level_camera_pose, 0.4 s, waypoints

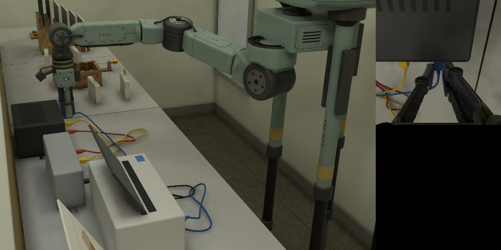R -376 598 1501, 2 100 -1, -34 1 94, 15. Base. Camera 666, 0 39 92, 100 -1 0
R406649625502600499466501594015 B500500500

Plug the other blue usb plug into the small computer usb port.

R404649624504600499465502594000
